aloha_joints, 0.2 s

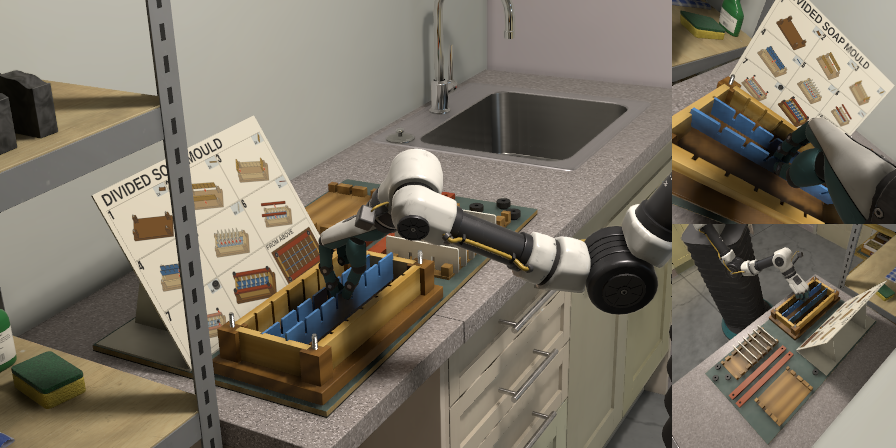R joints 23 14 95 -8 -82 34, 544 -376 94, 8 -1 -100, 80 -59 7, 0, tips 15 40 124, 23 53 126, 7 54 125, -10 43 56, -22 42 51. Torso joints 451. Base. Camera 595 1069 815, -3 -92 -39, -100 6 -6
[0.394, 0.247, 1.652, -0.140, -1.430, 0.601, 0.00, 0.015, 0.040, 0.124, 0.023, 0.053, 0.126, 0.007, 0.054, 0.125, -0.010, 0.043, 0.056, -0.022, 0.042, 0.051, 0.451, 0.000, 0.000, 0.000]

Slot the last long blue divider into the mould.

[0.382, 0.241, 1.633, -0.147, -1.399, 0.608, 0.00, 0.017, 0.052, 0.120, 0.022, 0.046, 0.123, 0.006, 0.048, 0.122, -0.010, 0.044, 0.056, -0.021, 0.042, 0.051, 0.451, 0.000, 0.000, 0.000]
